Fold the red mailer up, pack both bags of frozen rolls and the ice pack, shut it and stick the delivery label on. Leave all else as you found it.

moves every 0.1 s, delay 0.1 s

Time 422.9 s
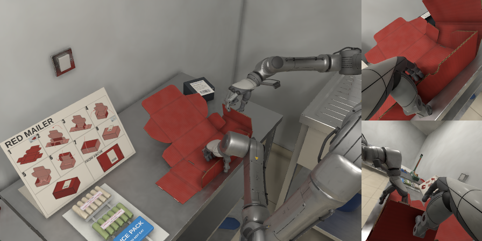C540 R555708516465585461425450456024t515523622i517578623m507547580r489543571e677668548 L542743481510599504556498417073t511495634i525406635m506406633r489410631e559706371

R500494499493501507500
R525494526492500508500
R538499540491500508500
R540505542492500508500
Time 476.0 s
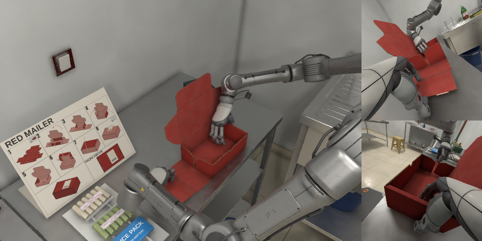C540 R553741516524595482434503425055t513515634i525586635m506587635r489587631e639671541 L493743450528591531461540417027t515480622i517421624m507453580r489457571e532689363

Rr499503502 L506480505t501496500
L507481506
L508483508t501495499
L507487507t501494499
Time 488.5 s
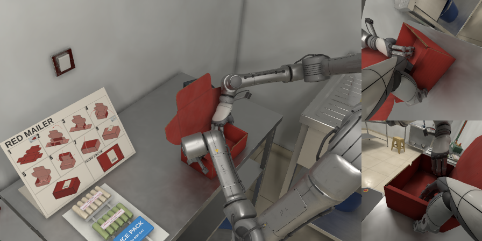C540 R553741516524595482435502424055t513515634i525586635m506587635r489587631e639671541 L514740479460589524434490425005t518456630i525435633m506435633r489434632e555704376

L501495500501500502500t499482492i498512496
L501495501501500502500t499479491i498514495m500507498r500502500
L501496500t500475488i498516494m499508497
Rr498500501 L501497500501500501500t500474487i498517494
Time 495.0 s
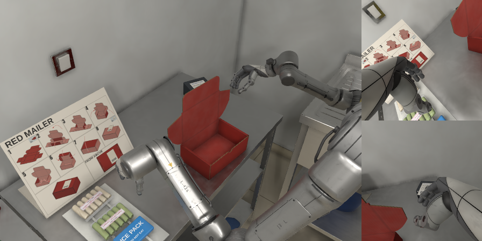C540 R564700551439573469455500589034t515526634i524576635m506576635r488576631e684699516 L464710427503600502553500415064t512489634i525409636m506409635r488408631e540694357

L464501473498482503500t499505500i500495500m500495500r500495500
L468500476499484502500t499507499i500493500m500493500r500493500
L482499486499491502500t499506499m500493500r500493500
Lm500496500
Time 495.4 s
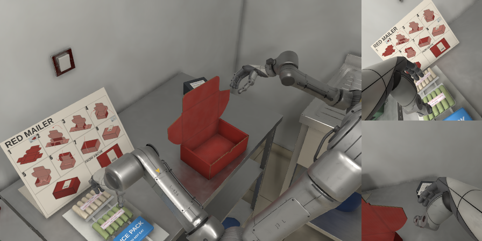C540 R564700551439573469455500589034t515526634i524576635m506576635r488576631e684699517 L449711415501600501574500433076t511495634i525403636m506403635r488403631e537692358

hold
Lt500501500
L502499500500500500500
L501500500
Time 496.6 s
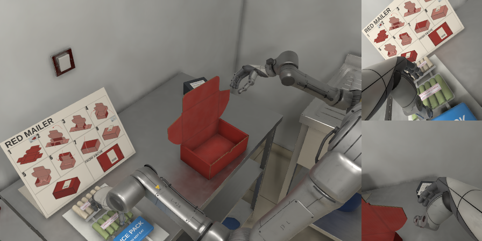C540 R564700551439573469455500589034t515526634i524576635m506576635r488576631e684699516 L447733414499600502576502435085t510500633i525399636m506398635r488398631e544697360

L501510500
Lt501495501i500502500m500502500r500503500
Lt501493501i500504500m500505500r500506500
Li500504500m500505500
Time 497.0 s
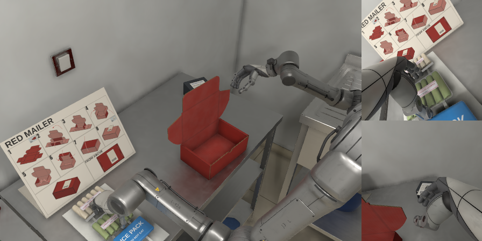C540 R564700551439573469455500589034t515526634i524576635m506576635r488576631e684698516 L447737415499600501576501435086t510501633i525399636m506398635r488399631e544697361

L502509498i500504500m500505500r500506500
Li500504500m500505500r500505500
Li500504500m500505500r500505500
Lt501493501i500504500m500505500r500505500
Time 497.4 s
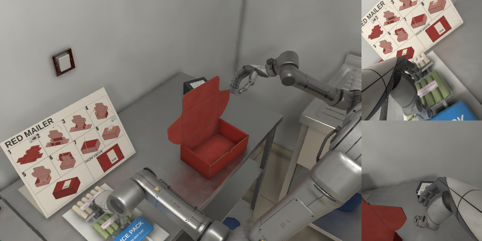C540 R564700551439573469455500589034t515526634i524576635m506576635r488576631e684699517 L447737414500600500576500436079t510500633i525405636m506406635r488407631e544697361

Li500505500m500505500r500505500
Li500505500m500505500r500505500
Lt500497501i500505500m500505500r501500500
Li500505500m500499500r500499500
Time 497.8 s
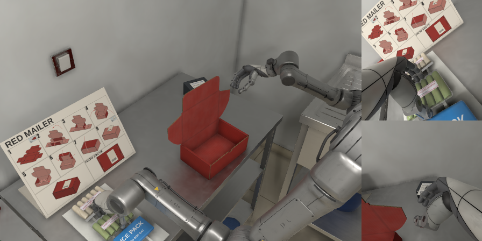C540 R564700551439573469455500589034t515526634i524576635m506576635r488576631e684699517 L447737414500600500576500436074t510500633i525410636m506411635r488412631e544697361

Li500501500m500501500r500501500
Lt501488501i500503500m500502500r500501500
Lt501481501i499507499m500505499r500502500
Lt501478501i499509499m500505499r500502500
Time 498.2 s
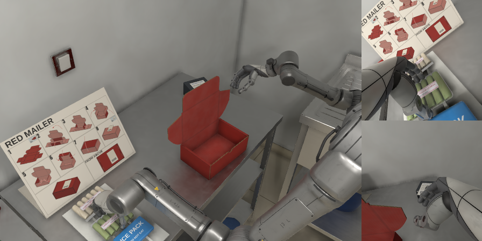C540 R564700551439573469455500589034t515526634i524576635m506576635r488576631e684699517 L447737415500600500576500436072t510501634i525413636m506412636r489413631e543697361

Lt501478500m500505499
Lt501478500m500505499r500502500
Lt501478500
Lt501478500i499509499
L502502499t501478500r500502500
L502481499t501478500
L504460501t501479500m500506499r500503500
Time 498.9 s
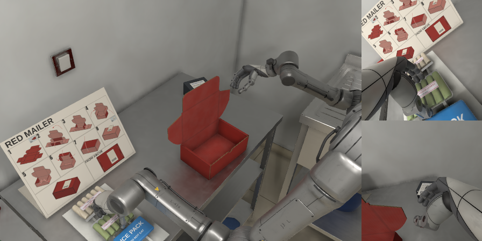C540 R564700551439573469455500589034t515526634i524576635m506576635r488576631e684699517 L448736414500600500576500435070t510499634i524413635m506413635r489413631e544697361

L512450508t501480500
L524457516502501502500t501480500
L534472525502501502500t501479500
L541485531502501502500t501479500
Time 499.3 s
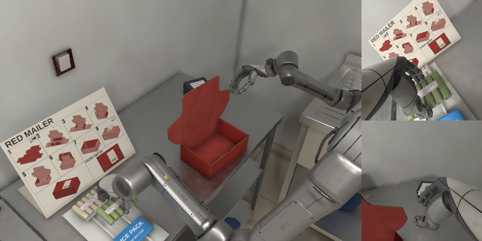C540 R564700551439573469455500589034t515526634i524576635m506576635r488576631e684699516 L454719419497600502576504435070t510499634i524413635m506413635r489413631e544697359

L543491533502502502500t501479500
L544491534502502502500t501480500e523515517
L544492533502502501500t501480500e523514520
L544492533502502501500t501479500i500510499e522511519
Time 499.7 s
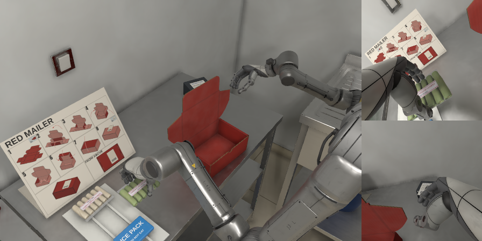C540 R564700551439573469455500589034t515526634i524576635m506576635r488576631e684699517 L470716432494600505575508434070t511499634i524413635m506413635r489413631e554703364

L544492533502502501500t501479500
L544493533501502501500t501479500
L542494534501502501500t501479500e516507517
L541495535t501479500e507503511
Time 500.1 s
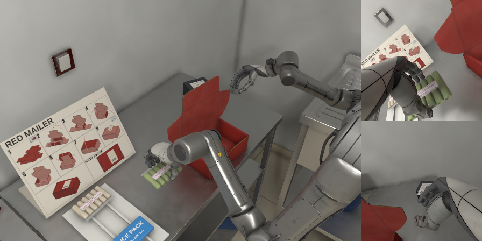C540 R564700551439573469455500589034t515526634i524576635m506576635r488576631e684698517 L488713446492599507573511432070t511499634i525413635m507413635r489413631e564708372

L541497536500501499500t501479500e496499506
L540499536499501498500t501479500e490496508
L539500536498501497500t501479500e488495514
L539500537498501497500t501479500e491495521
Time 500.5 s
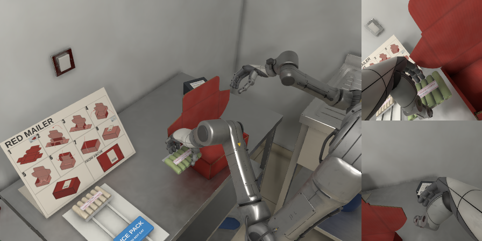C540 R564700551439573469455500589034t515526634i524576635m506576635r488576631e684699517 L508712464493599507572510431070t511499634i525413635m507413635r489413631e565708376

L539500538498501497500t501479500e486493521
L539500538498501497500t501479500i499510499e482491522
L538500536498500497500t501480500e480488524
L538500537498500497500t501479500e478485527
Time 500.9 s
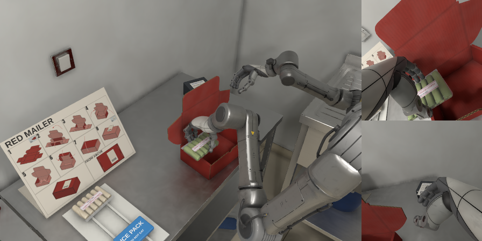C540 R564700551439573469455500589034t515526634i524576635m506576635r488576631e684699517 L525712481496600503572505430070t511499634i525413635m507413635r489413631e559706384

L539500537498501497500t501479500e481485531
L534500532498501497500t501479500e485486530
L519498517t501479500e491491518
L505498504t501479500
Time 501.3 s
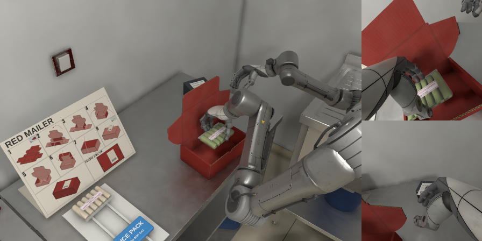C540 R564700551439573469455500589034t515526634i524576635m506576635r488576631e684699516 L540713496499600500572500430070t511499634i525413635m507413635r489413631e552700397

Lt501480500
Lt501480500
Lt501479500
Lt501479500
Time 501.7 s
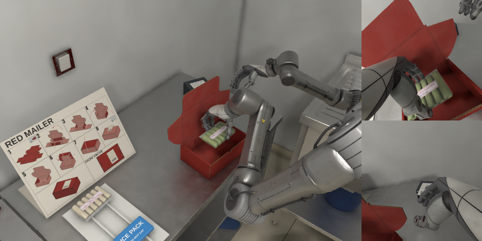C540 R564700551439573469455500589034t515526634i524576635m506576635r488576631e684699516 L540713496500600500571500430070t511499634i525413635m507413635r489413631e551699398

Lt501479500
L500499498t501479500
Lt501479500
Lt501479500
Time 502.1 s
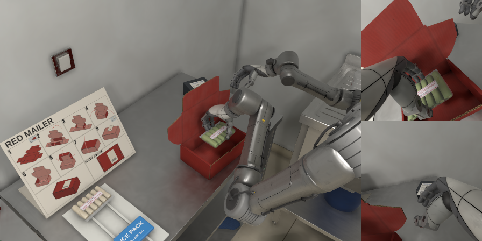C540 R564700551439573469455500589034t515526634i524576635m506576635r488576631e684699517 L540713496500600500571500430070t511499634i525413635m507413635r489413631e551699398

Lt501479500
Lt501479500
L500510498t501479500
L500526498t501479500
L500536498t501479500
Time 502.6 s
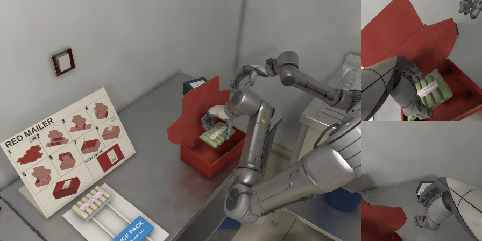C540 R564700551439573469455500589034t515526634i524576635m506576635r488576631e684699517 L540714496500600500571500430070t511499634i525413635m507413635r489413631e552699397

L500539498t501479500
L500539498t501479500e505505489
L500538499t501479500e504504491
L500530499t501479500
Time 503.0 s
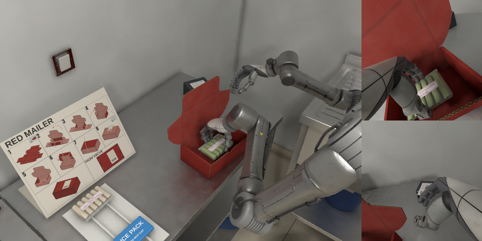C540 R564700551439573469455500589034t515526634i524576635m506576635r488576631e684699517 L540731496500600500571500430070t511499634i525413635m507413635r489413631e555702392

L501520498t501482500i499509499m500506499
L501509498t500492501i500504500m500503500r500501500
Lt500499500i500499500m500499500r500499500
L500504498t500501500
